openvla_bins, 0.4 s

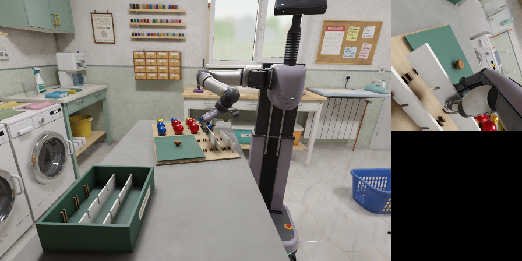R 60 4 1027, -7 85 52, -97 6 -22, 1, tips 12 33 105, 20 46 105, 6 46 106, -9 35 51. Base. Camera 1315, 2 -94 -34

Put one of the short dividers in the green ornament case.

93 105 127 128 97 117 0 128 128 128 128 128 128 128 128 128 128 128 128 128 128 128
